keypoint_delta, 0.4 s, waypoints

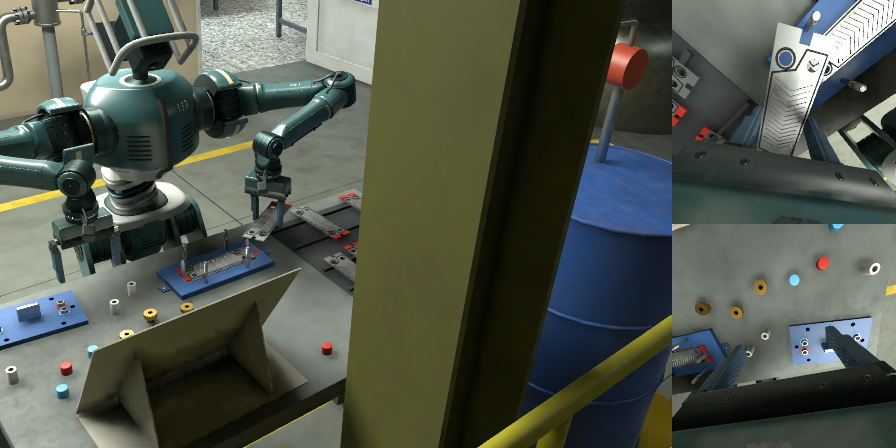R -471 871 1270, 0 100 0, -77 0 -63, 110. L -123 942 1642, 1 100 1, -95 0 30, 58. Base. Camera 1041, 3 50 87, 100 -6 0

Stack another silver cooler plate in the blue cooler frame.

R500500500499500500499501500 L408494420519501524478501472 B500500500
